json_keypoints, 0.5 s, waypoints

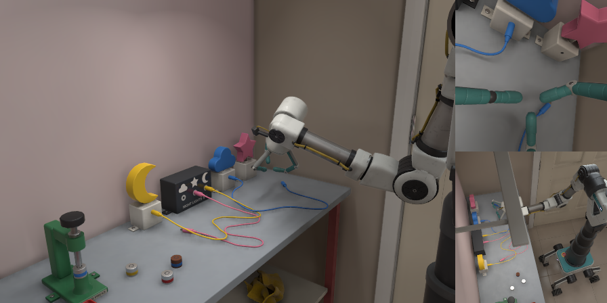R 589 -398 78, 45 -41 -80, -36 -90 26, 27, tips 0 -20 168, 17 10 168, -17 10 168. Base. Camera 36 719 520, 52 -81 -29, -85 -53 -2
{"arm": {"points": [536.0, -348.8, 173.5, 597.7, -377.2, 71.9, 581.2, -419.1, 84.2], "thumb": [0.0, -20.0, 167.8], "index": [17.1, 9.9, 167.6], "middle": [-16.9, 9.8, 168.0]}, "base": [0.0, 0.0, 0.000]}

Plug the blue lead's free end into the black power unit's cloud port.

{"arm": {"points": [516.4, -408.3, 118.3, 562.0, -439.1, 9.1, 539.9, -478.7, 21.1], "thumb": [0.0, -19.0, 167.3], "index": [16.2, 9.4, 167.1], "middle": [-15.8, 9.3, 167.5]}}
